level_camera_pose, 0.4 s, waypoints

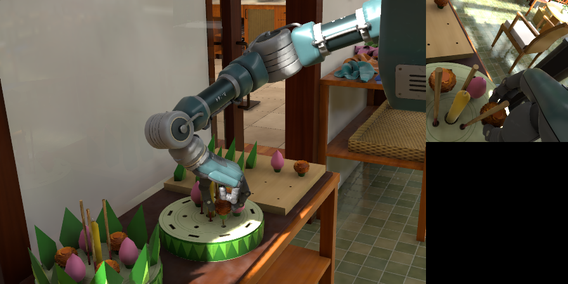R 0 494 991, -3 99 17, 98 0 18, 29, tips 15 24 124, 24 67 125, 7 68 125, -10 41 61, -22 41 55. Base. Camera 601, -1 34 94, 100 4 0
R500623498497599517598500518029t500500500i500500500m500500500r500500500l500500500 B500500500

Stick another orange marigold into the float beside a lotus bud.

R500628498497599517598500518014t501503500i500498500m500499501r500500499
